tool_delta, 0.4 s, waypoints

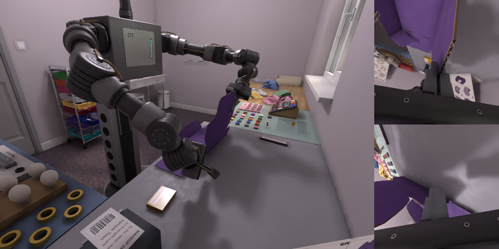R 70 387 546, 41 61 68, -29 79 -54, 0. L 207 249 794, -45 70 -55, 85 14 -51, 2. Base. Camera 1197, 1 39 92, 100 -2 0

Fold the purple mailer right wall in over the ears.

R461487527493507493500 L500500500500500500498 B500500500
